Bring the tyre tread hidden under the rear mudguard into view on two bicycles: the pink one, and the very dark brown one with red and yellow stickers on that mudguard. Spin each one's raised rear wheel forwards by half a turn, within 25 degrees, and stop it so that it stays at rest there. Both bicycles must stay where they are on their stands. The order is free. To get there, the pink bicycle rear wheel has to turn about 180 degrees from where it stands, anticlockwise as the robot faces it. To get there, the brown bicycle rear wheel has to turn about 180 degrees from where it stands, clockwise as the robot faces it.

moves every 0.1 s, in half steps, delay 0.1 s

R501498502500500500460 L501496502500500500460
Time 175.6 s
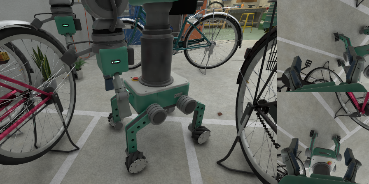C528 R441531379500600500460500592116e415436450 L486545324500600500460500591116e482406324

R501500512500504503460 L502500503498496501460
R501506529500510507460 L505504504492490503460
R501514553502518513500 L512510506487480507500
R502522575505524516460 L516516508483472507500
R503524586504528519460 L518520512481468508460
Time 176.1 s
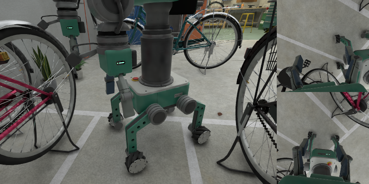C528 R441534389492600502471496596076e415432451 L488548325497600493448505585087e477410328

R504526588505530521460 L518520512480468510460
R504526588505530521460 L520520510480466510460
R504526588505530521460 L520520510480466510460
R503526589505530521464 L517520510480466510469
R504526588505532521500 L517520510480468510500
